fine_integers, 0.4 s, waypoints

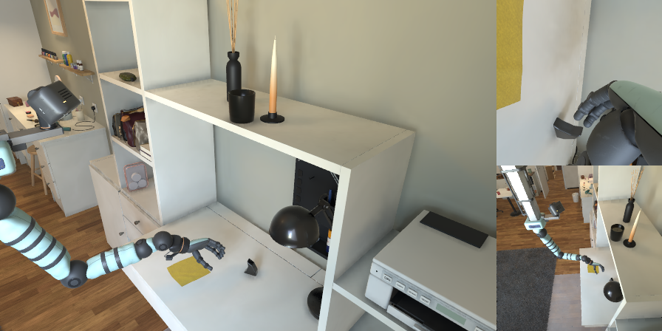R 601 -280 88, 28 -77 -57, 94 35 0, 61, tips 15 9 124, 24 85 126, 5 85 125, -14 86 122, -36 86 110. Base. Camera -12 -1134 1056, 61 65 -45, 73 -68 0
60126,-27955,8750,12923,18629,-6772,6118,1525,886,12443,2395,8505,12569,500,8504,12530,-1423,8551,12176,-3619,8580,10961,0,0,0

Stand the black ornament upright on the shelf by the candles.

60120,-27954,4494,12929,18631,-6778,6128,1534,864,12442,2409,8551,12568,500,8454,12530,-1472,8590,12176,-3569,8573,10964,-14,4,0
